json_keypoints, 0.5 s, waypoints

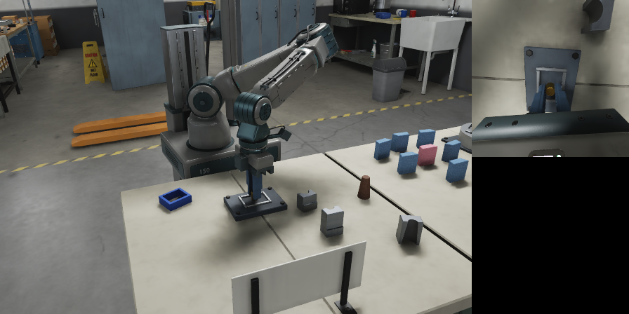R 443 -31 42, 0 0 -100, 100 4 0, 16. Base. Camera 1186 -414 537, -82 37 -43, 43 90 -4
{"arm": {"points": [443.2, -31.2, 161.9, 424.9, -31.6, 42.0, 460.6, -30.0, 41.9]}, "base": [0.0, 0.0, 0.000]}

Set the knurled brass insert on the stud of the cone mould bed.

{"arm": {"points": [444.6, -32.7, 161.7, 440.8, -22.1, 41.8, 449.1, -40.4, 41.6]}}
